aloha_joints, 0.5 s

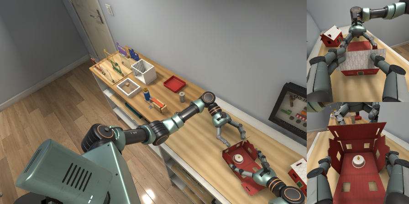R joints 41 -6 50 63 -87 3, 617 39 74, -1 93 -38, 100 1 0, 123, tips 0 -71 146, 12 69 147, -12 69 147. L joints 40 12 58 81 -98 -2, 617 122 129, 2 -94 -33, -99 3 -14, 60, tips 0 39 146, 12 -38 146, -12 -38 147. Torso joints 679. Base. Camera 221 -210 982, 13 66 -74, 91 -38 -18
[0.700, 0.207, 1.019, 1.409, -1.705, -0.034, 0.47, 0.000, 0.039, 0.146, 0.012, -0.038, 0.146, -0.012, -0.038, 0.147, 0.713, -0.110, 0.878, 1.101, -1.525, 0.044, 0.98, 0.000, -0.071, 0.146, 0.012, 0.069, 0.147, -0.012, 0.069, 0.147, 0.679, 0.000, 0.000, 0.000]

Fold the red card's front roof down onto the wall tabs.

[0.686, 0.157, 0.990, 1.408, -1.664, -0.070, 0.48, 0.000, 0.039, 0.146, 0.012, -0.038, 0.147, -0.012, -0.038, 0.147, 0.714, -0.110, 0.876, 1.101, -1.524, 0.044, 0.97, 0.000, -0.070, 0.146, 0.012, 0.069, 0.147, -0.012, 0.069, 0.147, 0.679, 0.000, 0.000, 0.000]
